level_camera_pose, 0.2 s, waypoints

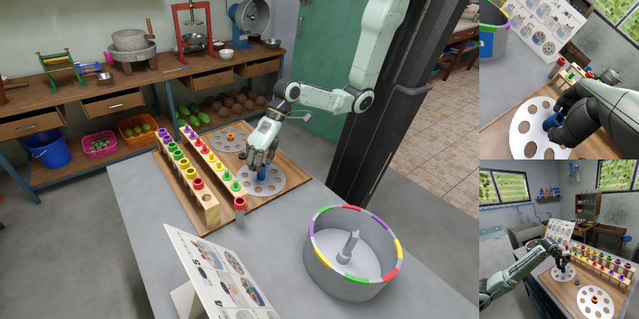R 81 570 635, 0 100 0, -70 0 -71, 36, tips 20 28 149, 31 83 150, 8 83 150, -13 48 80. Camera 648, 0 65 76, 100 0 0
R520642409500600500430500429036t500500500i500500500m500500500r500500500

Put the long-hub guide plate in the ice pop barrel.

R520644409500600500430500429028t500504500i500495500m500495500
